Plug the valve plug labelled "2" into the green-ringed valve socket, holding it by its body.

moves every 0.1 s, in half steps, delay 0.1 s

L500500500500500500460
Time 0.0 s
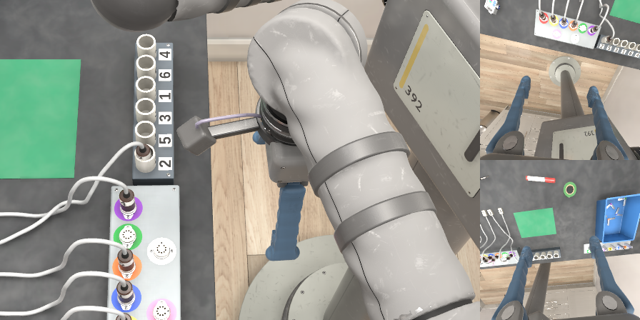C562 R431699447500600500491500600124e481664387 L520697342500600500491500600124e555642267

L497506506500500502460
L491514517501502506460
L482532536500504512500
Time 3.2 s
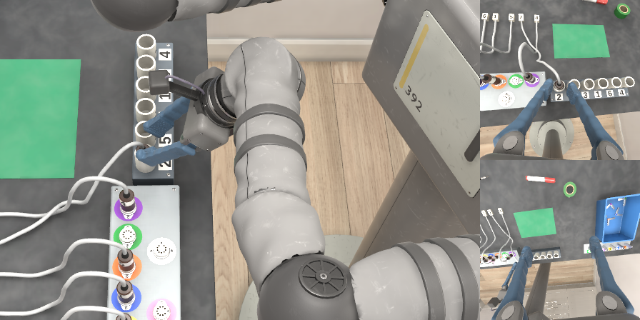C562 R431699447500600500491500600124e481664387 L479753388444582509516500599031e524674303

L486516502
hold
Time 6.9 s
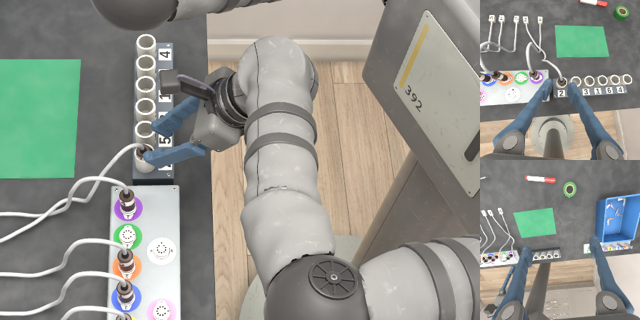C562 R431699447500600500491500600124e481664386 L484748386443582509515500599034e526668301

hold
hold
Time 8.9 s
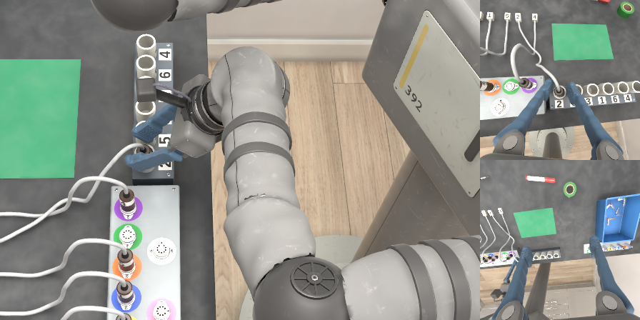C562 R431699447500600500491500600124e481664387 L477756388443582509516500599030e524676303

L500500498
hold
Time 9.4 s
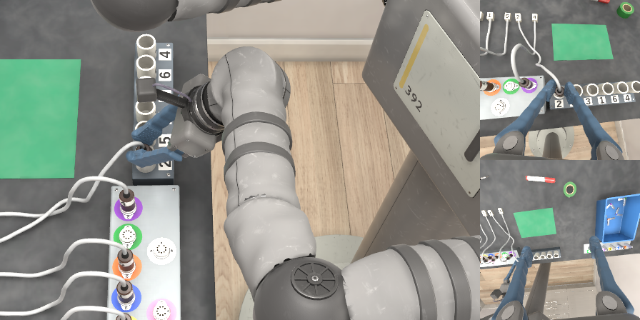C562 R431699447500600500491500600124e481664387 L477756388443582510516500599019e524676303

L500470500
L500444500
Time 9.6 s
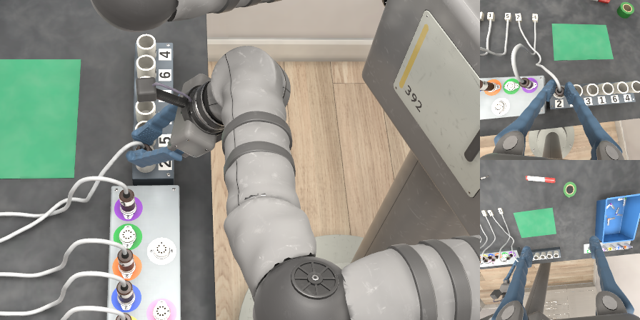C562 R431699447500600500491500600124e481664387 L477755388443582509516500599019e524676303

L501430492
L502432466500500502500
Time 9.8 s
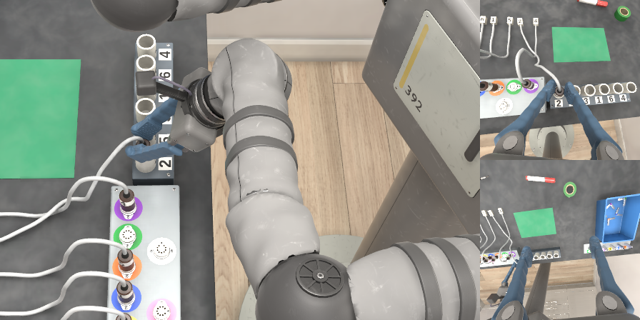C562 R431699447500600500491500600124e481664387 L477751388443582509516500599019e524673303

L503448434499502504500
L503470405499502508500e536480407
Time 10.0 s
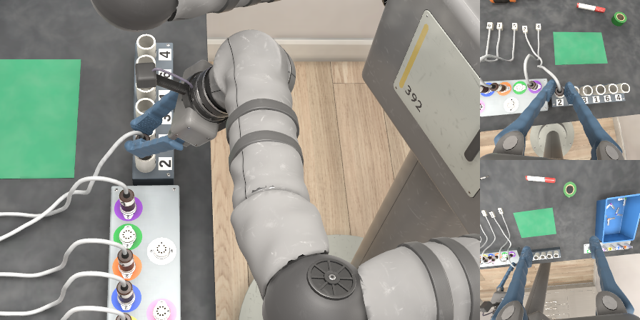C562 R431699447500600500491500600124e481664387 L477744384442581509516500599019e527667298

L504486391499502508500
L501502387499502508500
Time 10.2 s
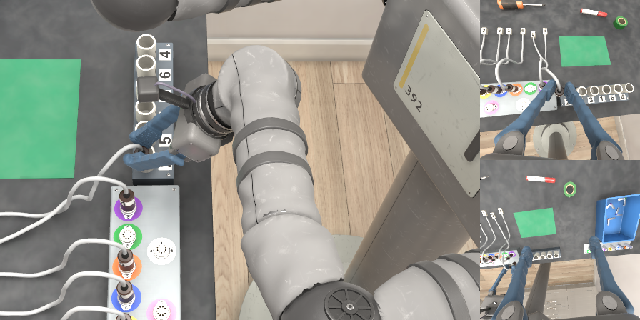C562 R431699447500600500491500600124e481664387 L477743377441580510517501598019e528666294

L493514393497502506500
L480532416497502506500
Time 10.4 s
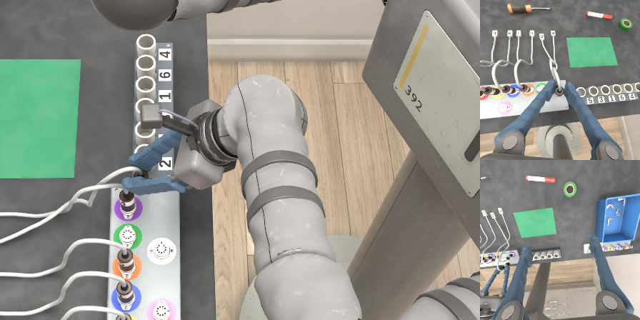C562 R431699447500600500491500600124e481664387 L477743368439579510518501598019e532666285

L471546444
L472546471
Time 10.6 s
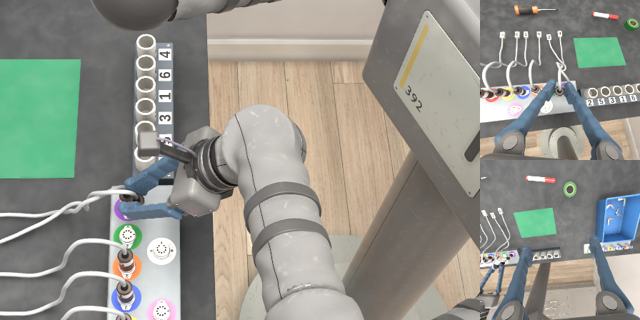C562 R431699447500600500491500600124e481664387 L476745361438578510519502598019e536667279

L482538487
L491524494500498500500
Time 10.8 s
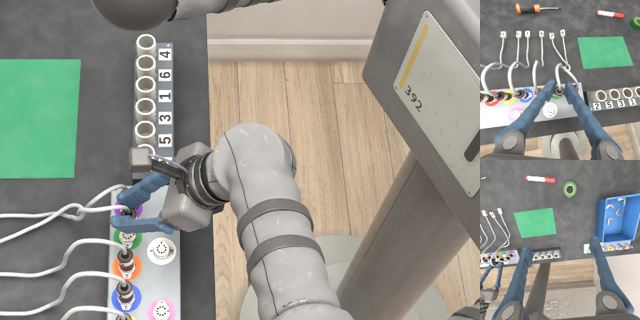C562 R431699447500600500491500600124e481664387 L473749359438578510519503598019e536670277

hold
hold
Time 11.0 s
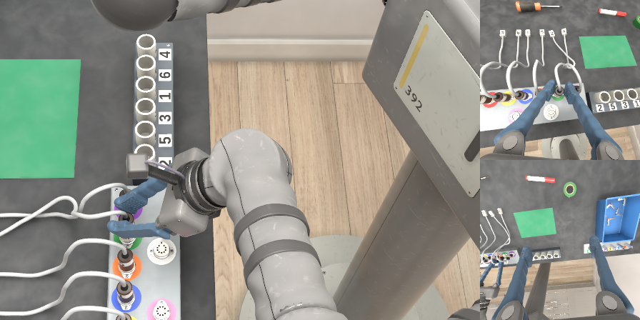C562 R431699447500600500491500600124e481664387 L473751358438578509518503598019e536672277

hold
hold
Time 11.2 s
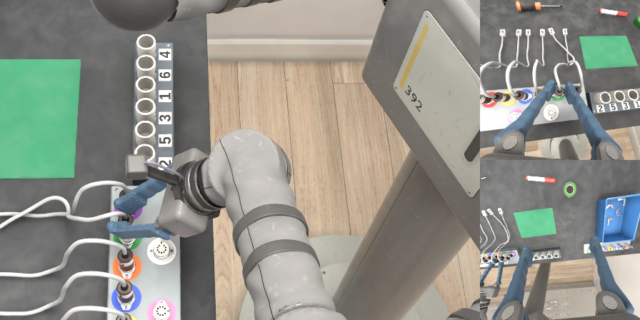C562 R431699447500600500491500600124e481664387 L473752358438578509518503598019e536672277

hold
hold
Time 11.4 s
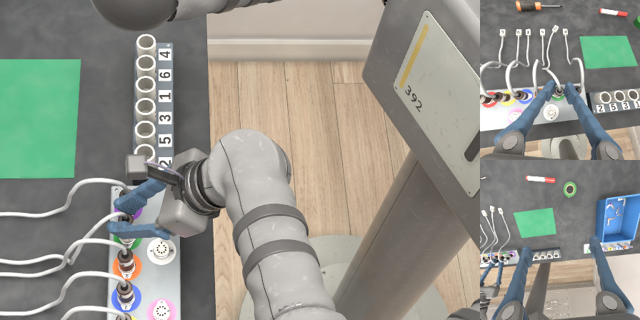C562 R431699447500600500491500600124e481664387 L473752358438578509518503598019e536672277

hold
hold
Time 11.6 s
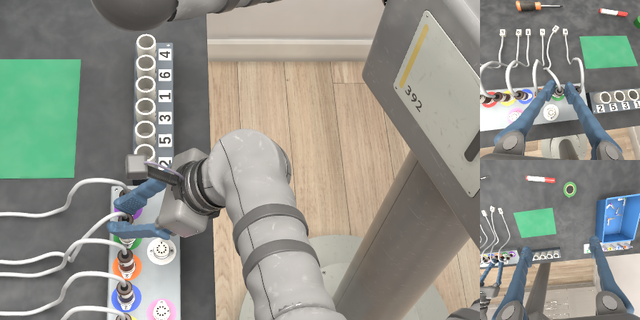C562 R431699447500600500491500600124e481664387 L473752358438578509518503598019e536672277

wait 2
L500504500498502502500
L500506500497504504500
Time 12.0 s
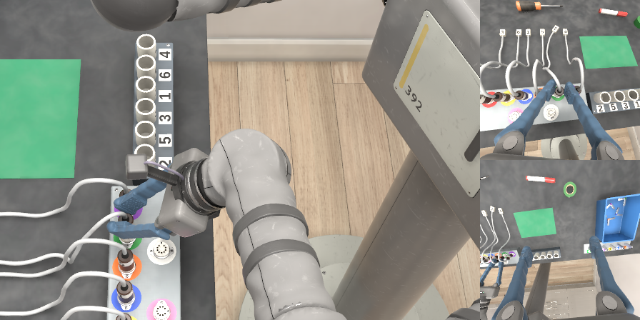C562 R431699447500600500491500600124e481664387 L473752358438578509518503598019e536672277

L500510500
L500512500497502504500
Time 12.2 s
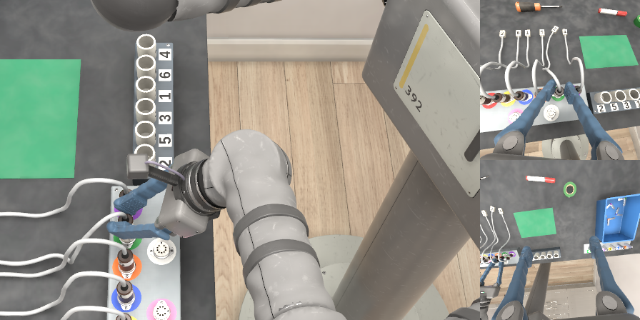C562 R431699447500600500491500600124e481664387 L473752358437577509519504598019e535672277

L500512500
L500512500
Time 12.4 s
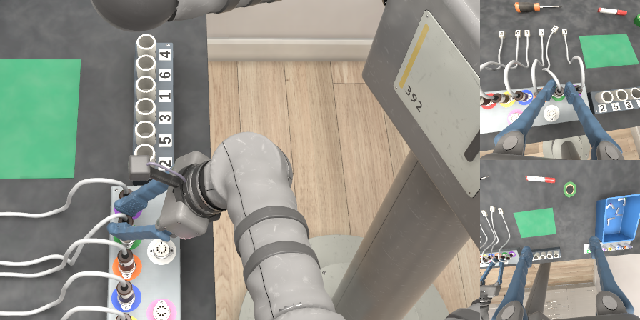C562 R431699447500600500491500600124e481664387 L473753358437577509519505598019e535673277

L502512500
L502516500
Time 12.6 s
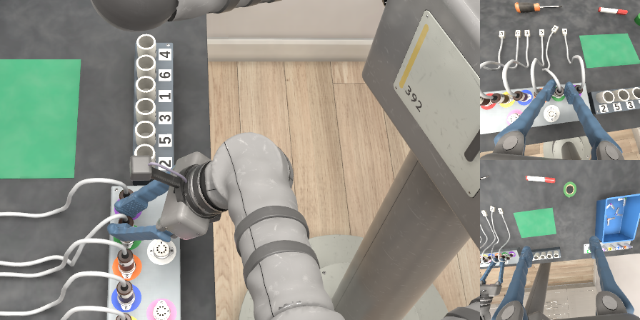C562 R431699447500600500491500600124e481664387 L473754358436576509519505598019e535673278

L502520500
L502524500
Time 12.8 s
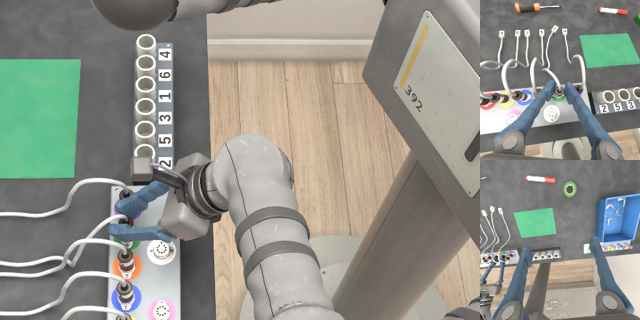C562 R431699447500600500491500600124e481664387 L473754358436576509519505598019e535674278

L502528500
L502528498
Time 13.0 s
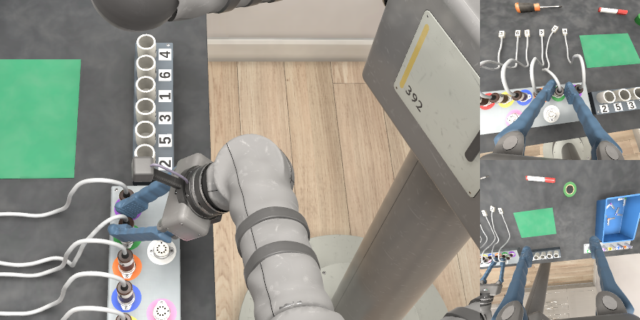C562 R432699447500600500491500600124e481664387 L473755358435576509519505598019e535674278

L502528498
L502524498
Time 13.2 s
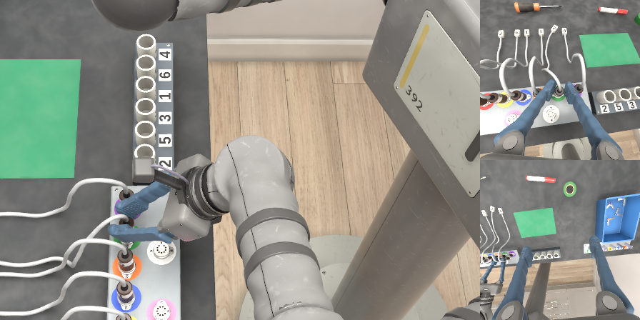C562 R432699447500600500491500600124e481664387 L473756358435576509519505598019e535675278

L502512498
L500504498
L500500498
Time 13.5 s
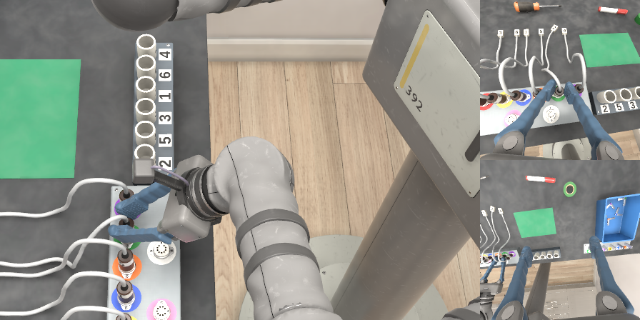C562 R432699447500600500491500600124e481664387 L473756358435576509520505598019e535675278

L500494498
hold
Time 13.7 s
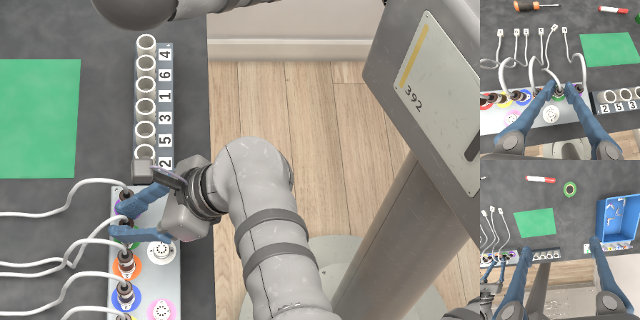C562 R431699447500600500491500600124e481664387 L473756358436576509519505598019e535675278

hold
hold
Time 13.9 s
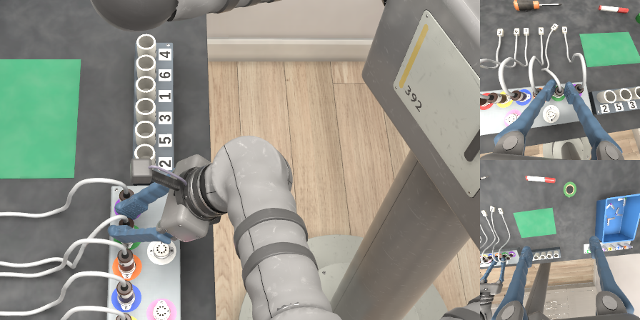C562 R431699447500600500491500600124e481664387 L473756358436577509519505598019e535675278

L500494498500500500510
hold
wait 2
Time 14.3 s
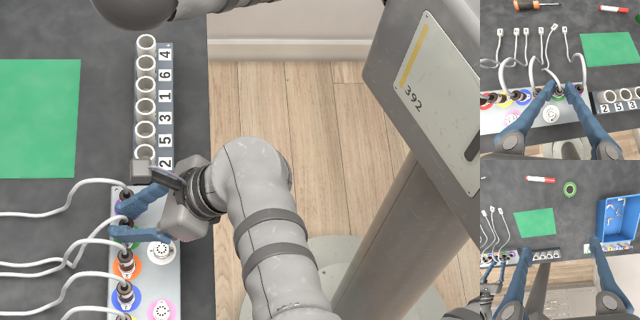C562 R431699447500600500491500600124e481664387 L473756358436577509520505598019e535675278

hold
hold
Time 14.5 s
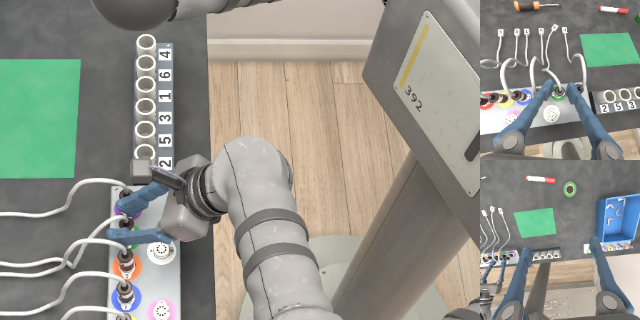C562 R431699447500600500491500600124e481664387 L473755358436577509519505598029e535674277

L502496500
L515482496e508492491
L532462493
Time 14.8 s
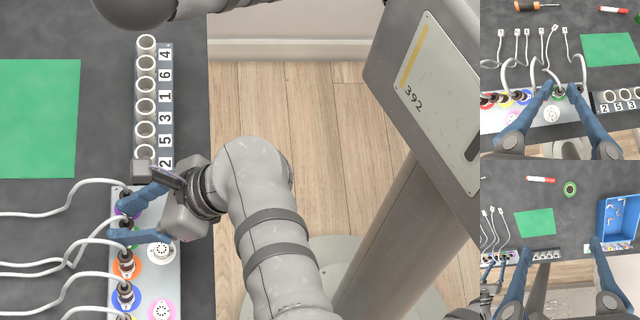C562 R431699447500600500491500600124e481664387 L473755358436577509519505598029e535674277

L555434487
L572412483
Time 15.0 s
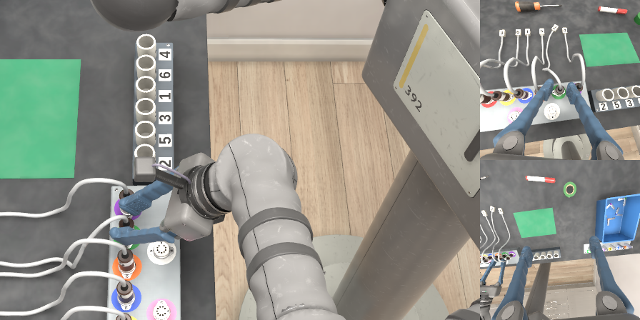C562 R431699447500600500491500600124e481664387 L475753358436577509519505598029e536673276

L581402479
L581402479
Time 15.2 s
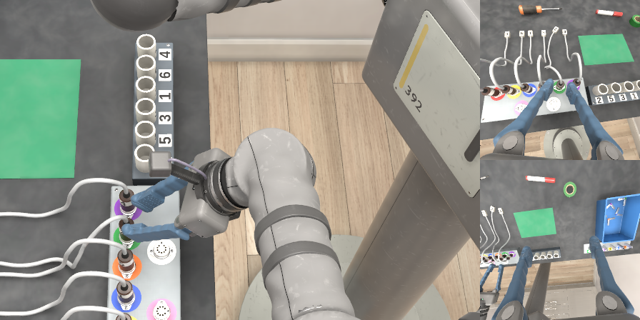C562 R431699447500600500491500600124e481664387 L480746356436576509520505598029e539668274

L568420483
L551440488
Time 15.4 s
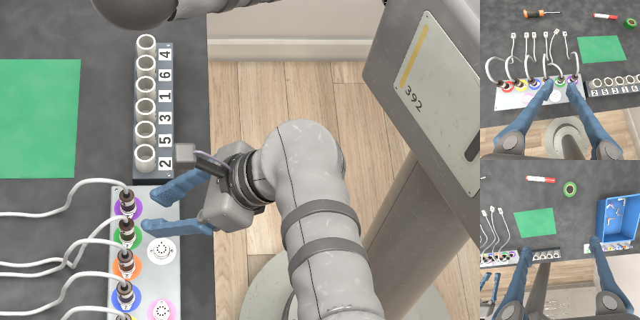C562 R431699447500600500491500600124e481664387 L487738355436576509520505598029e542661271

L529466495
hold
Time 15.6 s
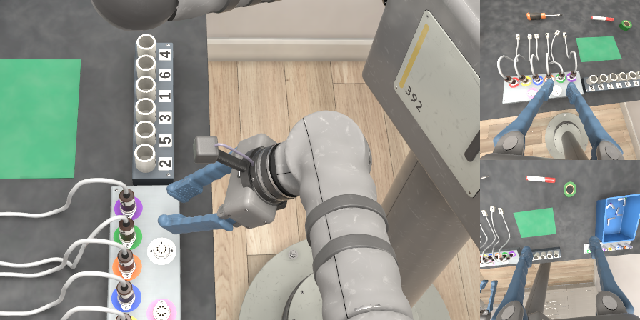C562 R431699447500600500491500600124e481664387 L492731353436576509520505598029e546655269

hold
hold
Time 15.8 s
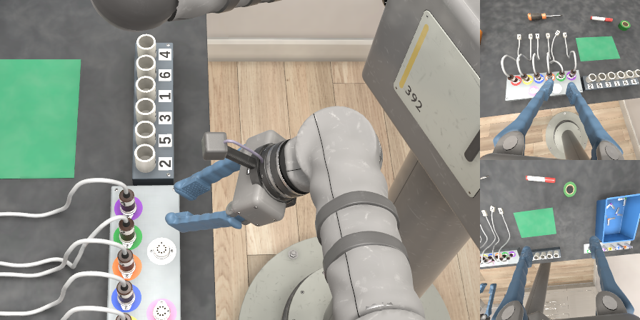C562 R431699447500600500491500600124e481664387 L493730353436576509519505598029e547655269

hold
hold
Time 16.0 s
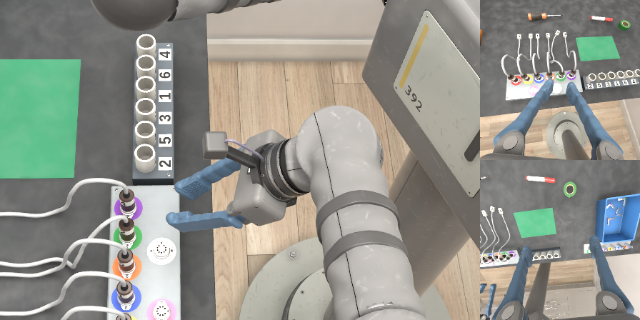C562 R431699447500600500491500600124e481664387 L493730353436577509519505598029e547655269

hold
hold
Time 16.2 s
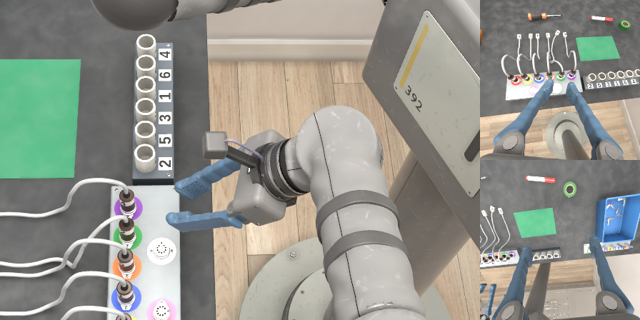C562 R431699447500600500491500600124e481664387 L493730353436577509519505598029e547655269

hold
hold
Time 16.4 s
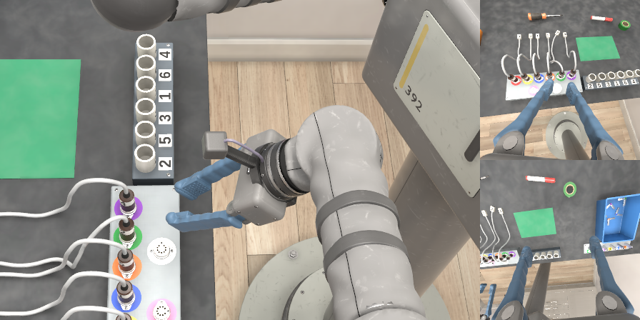C562 R431699447500600500491500600124e481664387 L493730353436577509519505598029e547655269

hold
hold
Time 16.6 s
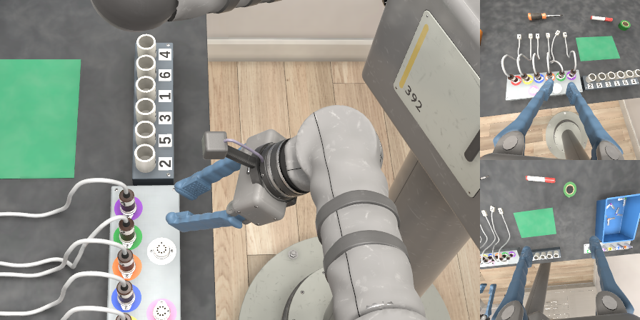C562 R431699447500600500491500600124e481664387 L493730353436577509519505598029e547655269

done
